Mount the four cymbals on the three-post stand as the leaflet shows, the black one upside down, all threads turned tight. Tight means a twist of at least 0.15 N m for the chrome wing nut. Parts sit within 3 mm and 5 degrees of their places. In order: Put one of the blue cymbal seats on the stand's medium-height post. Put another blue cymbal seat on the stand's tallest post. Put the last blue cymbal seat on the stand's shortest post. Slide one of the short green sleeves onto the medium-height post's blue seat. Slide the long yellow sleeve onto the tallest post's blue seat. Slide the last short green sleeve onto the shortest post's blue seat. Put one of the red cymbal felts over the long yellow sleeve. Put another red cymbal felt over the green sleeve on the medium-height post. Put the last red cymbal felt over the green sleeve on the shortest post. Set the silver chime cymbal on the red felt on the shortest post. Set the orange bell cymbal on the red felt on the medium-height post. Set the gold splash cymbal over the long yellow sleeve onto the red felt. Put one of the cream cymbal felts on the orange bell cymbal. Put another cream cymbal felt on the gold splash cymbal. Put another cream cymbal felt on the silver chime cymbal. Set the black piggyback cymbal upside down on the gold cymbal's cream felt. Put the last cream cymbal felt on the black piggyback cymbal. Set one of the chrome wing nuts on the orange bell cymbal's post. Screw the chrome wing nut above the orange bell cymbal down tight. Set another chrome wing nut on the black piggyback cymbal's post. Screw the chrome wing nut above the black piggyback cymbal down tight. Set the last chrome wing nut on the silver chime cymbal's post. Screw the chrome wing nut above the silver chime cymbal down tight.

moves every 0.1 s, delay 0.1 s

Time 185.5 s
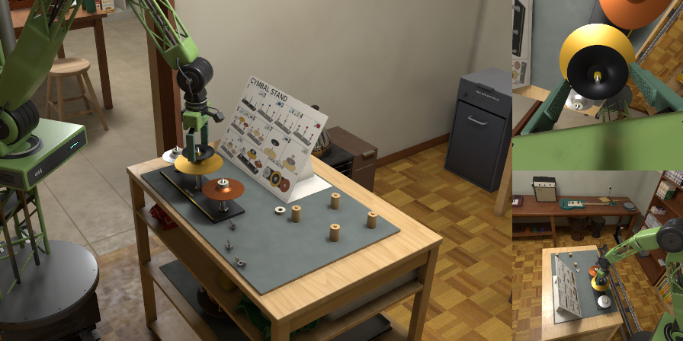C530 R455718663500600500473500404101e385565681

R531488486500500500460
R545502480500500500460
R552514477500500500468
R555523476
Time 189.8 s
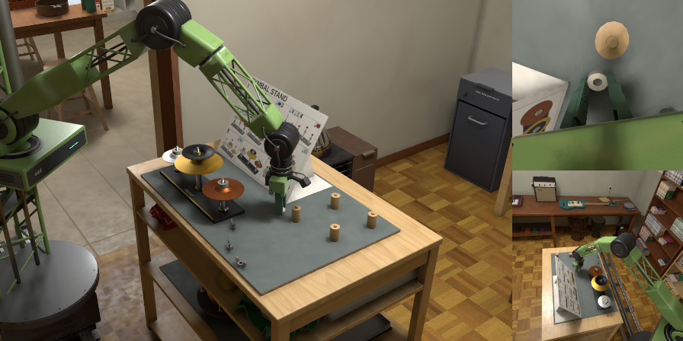C530 R518760635500600500473500404029e436619660

R485469507500502500500
R473464513500504501500
R463460517500506501500
R458462518500507501500
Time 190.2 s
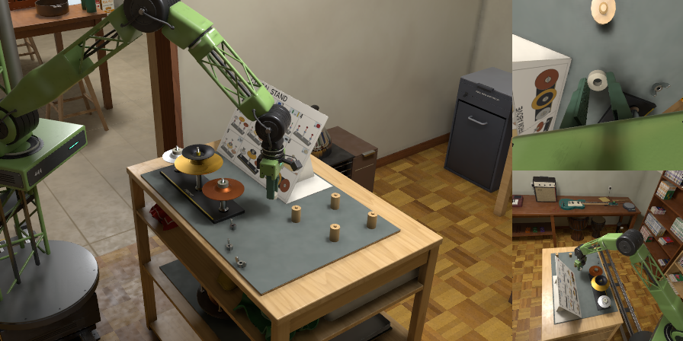C530 R508743640500600500468500405029e425603665

R454464519500507500500
R453465520500507500500
R453466521501507501500
R453468521501508501500
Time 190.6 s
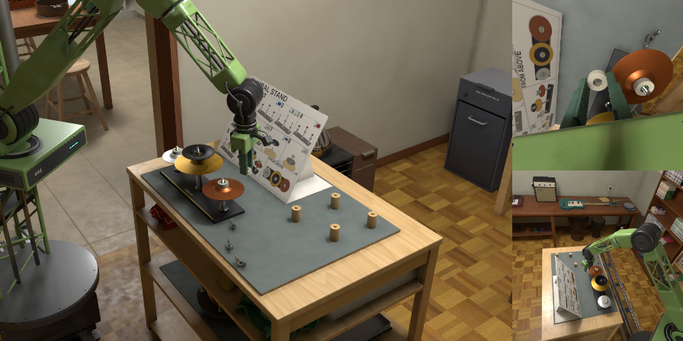C530 R487728649501600500458500409029e407583672

R451469521500508501500
R451471521500508501500
R452479521500508501500
R454487520501507501500
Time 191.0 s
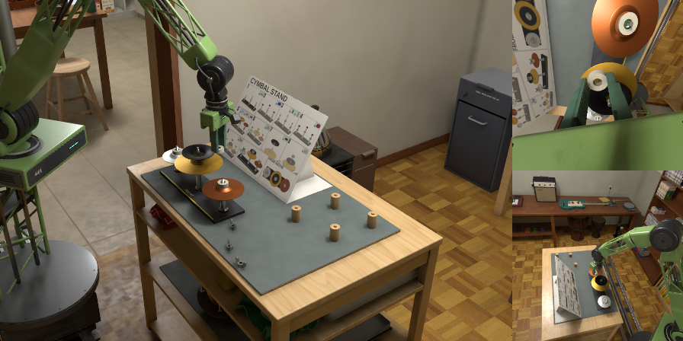C530 R468716657501600500448500414029e393571677

R465496516501505501500
R478501510500503501500
R490503505500502501500
hold
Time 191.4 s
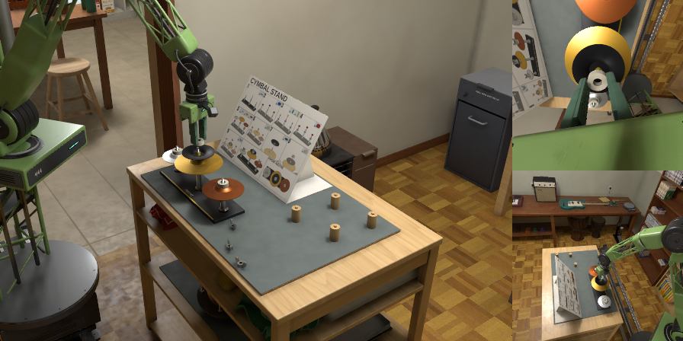C530 R455715663500600500442500418029e382564681

hold
R500501500
hold
hold
hold
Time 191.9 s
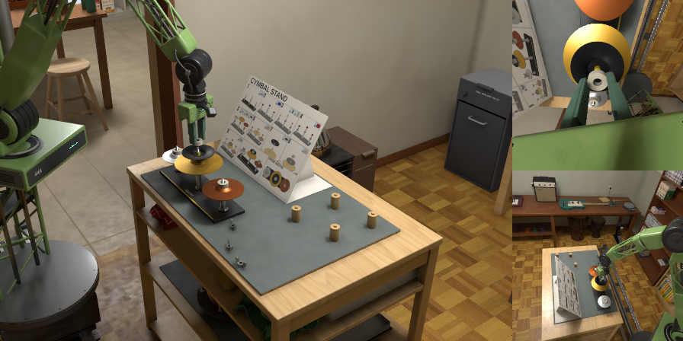C530 R455715663500600500442500418029e382564681

R500507500
R501513500
R501516500
R500515500
